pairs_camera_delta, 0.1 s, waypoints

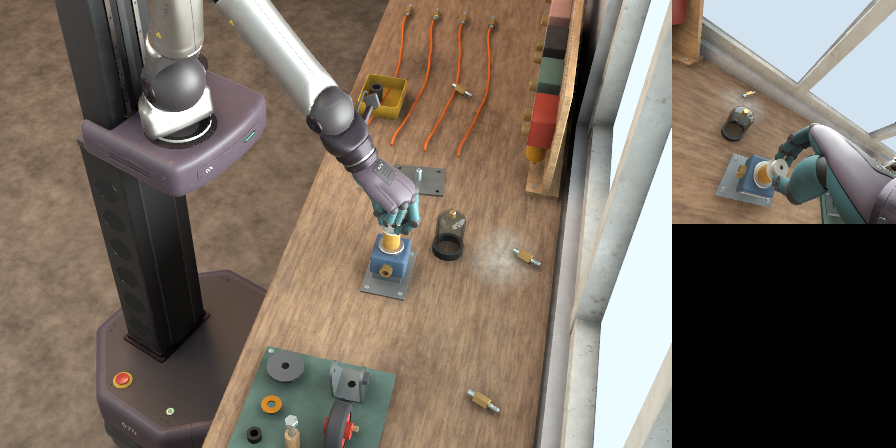R 96 -3 1484, -1 70 71, 89 33 -31, 16, tips 14 31 124, 24 63 126, 6 61 124, -10 43 56, -22 41 51. Base. Camera 1179, 1 -70 -71

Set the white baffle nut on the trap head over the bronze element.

position x=+0 y=-1 z=+4 rotation rx=-0.1 ry=+18.0 rz=+18.7 grip=-15 thumb thumb_x=+5 thumb_y=+18 thumb_z=-6 index index_x=-2 index_y=-13 index_z=-4 middle middle_x=+0 middle_y=-4 middle_z=-1 ring ring_x=+0 ring_y=+0 ring_z=+0 little little_x=+1 little_y=-1 little_z=+1 | base forward=+0 left=+1 turn_left=+0.0
